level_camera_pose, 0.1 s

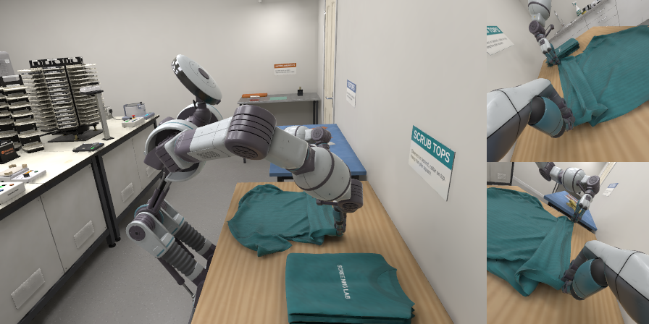R 329 703 1086, 1 100 6, 25 -6 97, 0, tips 21 48 154, 30 64 155, 7 60 152. L 361 699 1515, 0 100 -7, 0 7 100, 0, tips 21 -51 153, 31 -61 154, 7 -63 154. Base. Camera 763, -2 35 94, 100 7 0
R582676521501600506525494597000t500500500i500500500m500500500 L590675629500600493500507600000t500500500i500500500m500500500 B500500500

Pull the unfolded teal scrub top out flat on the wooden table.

R588672521502600509528491596000t506538482i498473487m500493495 L597671629501600490496510599000t505465483i497523488m500511494
